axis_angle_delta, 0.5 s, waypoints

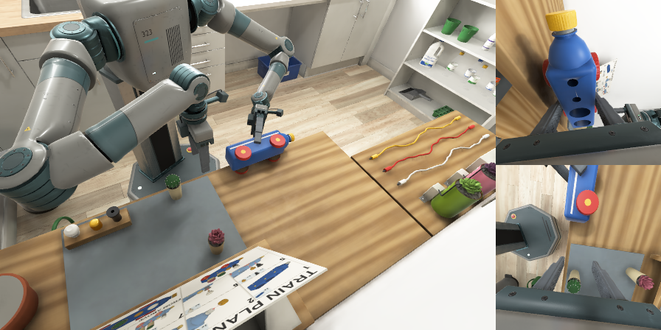R 464 -191 928, 1 1 -100, 92 -40 0, 68. L 525 26 848, 53 -85 -6, 8 -2 100, 69. Base. Camera 844 -518 1506, -34 54 -77, 79 60 7

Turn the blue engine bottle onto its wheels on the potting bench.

right position: -7.7 -20.5 -0.9; rotation: -0.67 0.74 -0.04 0.5
left position: 6.5 -2.5 2.4; rotation: 0.41 0.91 -0.01 35.6; gripper: 6.0
